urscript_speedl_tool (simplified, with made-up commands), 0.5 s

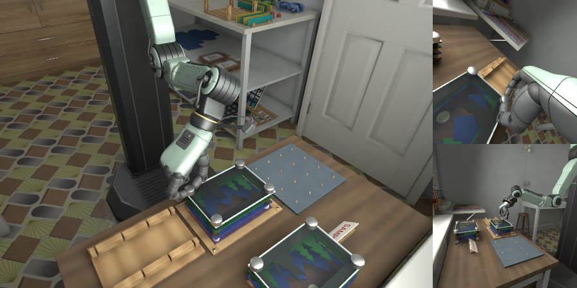R -63 516 478, 0 100 0, -71 0 -70, 8, tips 22 37 128, 25 75 130, 8 53 84, -13 50 75. Base. Camera 1304, 0 61 79, 100 -1 0

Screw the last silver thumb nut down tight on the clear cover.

speedl(in_tool([0.000, 0.000, 0.000, 0.00, 0.00, 0.00]), a=5)
rq_move(227)
set_thumb([-0.019, -0.026, 0.010])
set_index([0.008, 0.027, 0.009])
set_middle([0.000, 0.000, 0.000])
set_ring([0.000, 0.000, 0.000])
set_base([0.000, 0.000, 0.000])
